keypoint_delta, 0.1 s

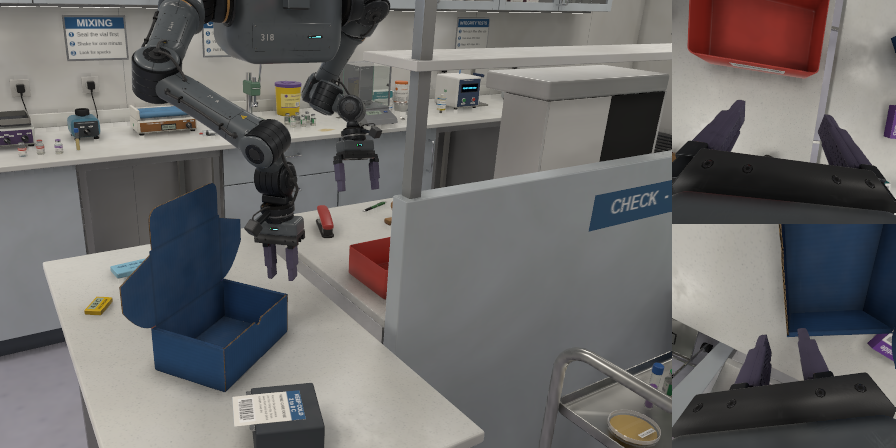R -97 567 1181, 7 100 -1, -95 7 30, 36. L 76 500 1591, 11 93 -36, -88 -7 -46, 94. Base. Camera 725, 1 36 93, 100 -3 0

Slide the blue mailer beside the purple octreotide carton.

R494510467487503498489497506 L500500500 B500500500
